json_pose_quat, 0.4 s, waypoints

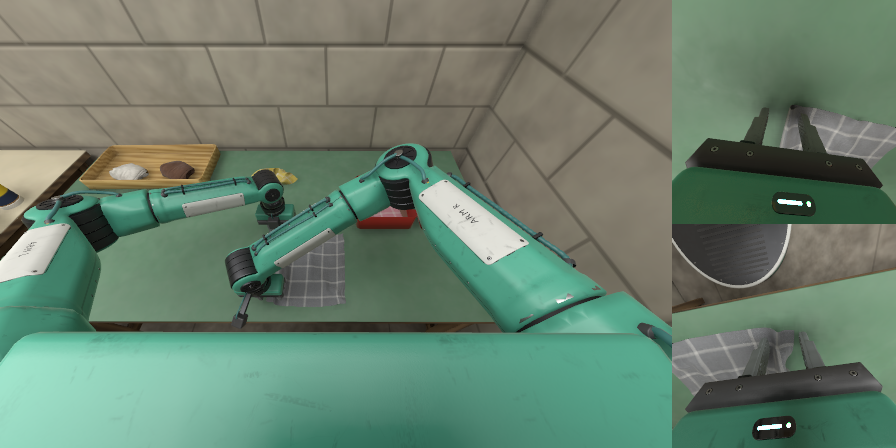R 332 190 22, 5 0 -100, 0 100 0, 44. L 547 187 21, -8 -1 -100, 1 -100 1, 44. Base. Head 0 54. Camera 128 2 665, 58 0 -81, 0 -100 0
{"right": {"position": [0.332, 0.190, 0.022], "rotation": [0.026, 0.001, 1.000, 0.001], "gripper": 0.044}, "left": {"position": [0.547, 0.187, 0.021], "rotation": [0.004, 0.999, 0.003, -0.039], "gripper": 0.044}, "base": [0.000, 0.000, 0.000], "head": [0.002, 0.948]}

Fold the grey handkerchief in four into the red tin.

{"right": {"position": [0.332, 0.182, 0.059]}, "left": {"position": [0.546, 0.180, 0.058]}}
